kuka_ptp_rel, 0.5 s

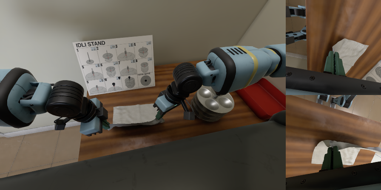R joints 115 47 -108 130 89 -60 56, 348 -125 131, -6 30 -95, -40 87 30, 3. L joints 117 38 -110 130 83 -63 2, 348 96 131, 1 -21 -98, 100 0 1, 2. Torso joints 456. Base. Camera 155 -14 563, 58 -12 -80, -20 -98 0

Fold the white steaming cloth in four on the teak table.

R: PTP_REL {A1 -0.70, A2 0.53, A3 -0.56, A4 2.33, A5 -2.58, A6 0.41, A7 2.97}
R: GRIP(5.7)
L: PTP_REL {A1 -0.71, A2 -0.11, A3 -0.42, A4 1.83, A5 -2.04, A6 0.03, A7 2.42}
L: GRIP(0.0)
